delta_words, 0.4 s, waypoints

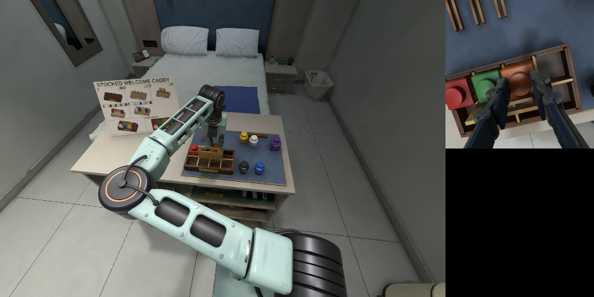R -31 573 512, 2 99 17, 99 0 -11, 30. Base. Camera 1480, 0 76 64, 100 0 0

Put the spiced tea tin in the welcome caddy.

R down 9 close 29 B500500500
